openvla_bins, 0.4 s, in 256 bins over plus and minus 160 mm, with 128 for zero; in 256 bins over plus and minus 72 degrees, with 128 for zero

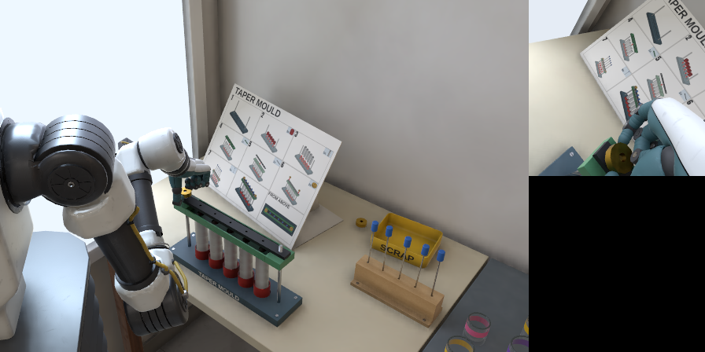R -181 50 1303, -1 83 56, 35 -52 78, 17, tips 17 24 107, 17 69 108, 6 44 68, -10 41 60, -22 40 54. Base. Camera 1729, 1 -83 -56

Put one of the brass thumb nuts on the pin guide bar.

128 127 128 129 66 86 45 128 128 128 128 128 128 128 128 131 128 128 129 128 127 130 128 128 128
